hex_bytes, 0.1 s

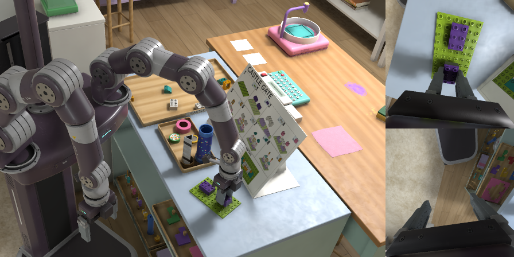R -183 1178 843, 0 100 0, 61 0 79, 94. L 203 1285 1056, 0 100 0, 70 0 71, 31. Base. Camera 1325, 5 68 73, 100 -7 0

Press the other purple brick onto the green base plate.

8008008008008008000007FB80380D800800800C71800800800
